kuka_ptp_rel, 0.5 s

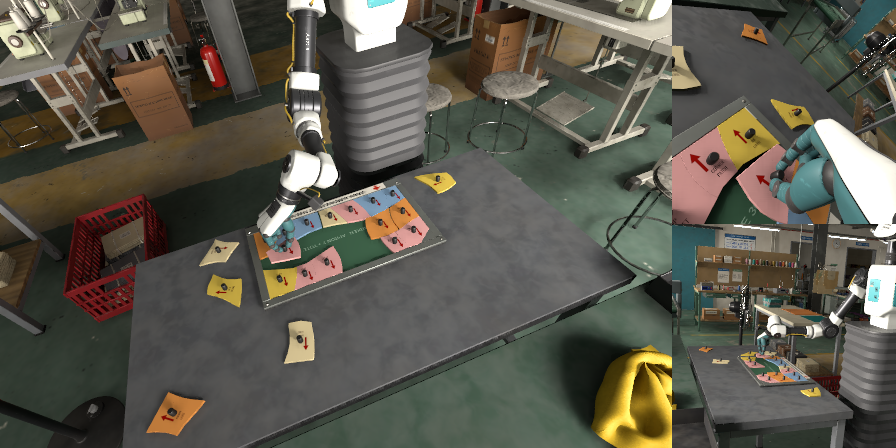R joints 18 19 71 -17 -80 76, 468 -485 63, 0 0 -100, 20 -98 0, 3, tips 15 33 124, 16 57 125, 7 44 66, -10 42 58, -22 41 53. Torso joints 445. Base. Camera 1087 -470 737, -68 15 -72, 34 93 -13

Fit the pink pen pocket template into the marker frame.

PTP_REL {A1 2.37, A2 -0.05, A3 -7.20, A4 -1.01, A5 1.13, A6 6.50}
GRIP(0.0)
SET_thumb({thumb_x -1.7, thumb_y 0.2, thumb_z -0.2})
